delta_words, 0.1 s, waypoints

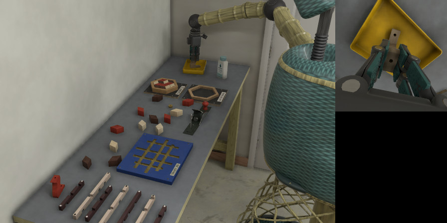R 160 886 2178, 0 100 0, 20 0 -98, 19. Base. Camera 957, 0 51 86, 100 1 0

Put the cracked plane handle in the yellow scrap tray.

R up 1 near 1 ccw 1 close 19 B500500500
